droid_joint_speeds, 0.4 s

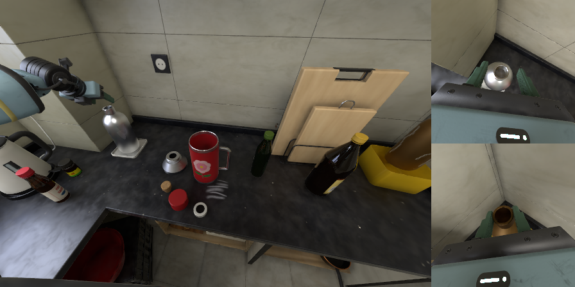R joints 94 62 -38 57 31 -62 -145, 626 -764 328, 57 -62 -55, -73 -68 1, 41. L joints 126 54 -99 65 -102 50 27, 728 502 292, 70 12 -71, 17 -99 0, 63. Torso joints 418. Base. Head 3 43. Camera 191 3 570, 73 3 -68, 5 -100 0

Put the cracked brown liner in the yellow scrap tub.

[-0.34, 0.03, -0.01, 0.04, -0.02, 0.23, 0.23, 0.72, 0.00, 0.00, 0.00, 0.00, 0.00, 0.00, 0.00, 0.42, 0.000, 0.000, 0.000, 0.000, 0.00, 0.00]
